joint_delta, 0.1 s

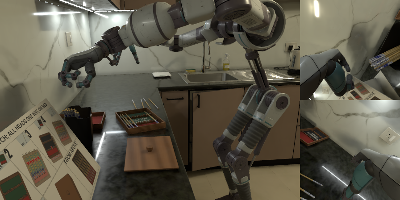R joints 73 65 -40 121 -124 83 -136, 675 -331 1067, 0 0 -100, 100 0 0, 119, tips 21 -14 152, 30 130 154, 6 130 154. L joints 132 47 -122 86 35 -61 44, 934 459 1094, 22 68 -70, -98 13 -18, 2, tips 24 -42 133, 27 -75 136, 9 -54 93. Torso joints 471. Base. Camera 814 1361 1284, -16 -95 -28, -98 18 -4

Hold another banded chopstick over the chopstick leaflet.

R501501501502501501501500i500500500m500500500 L486443493455564458494500t500500501m500500500 B500500500
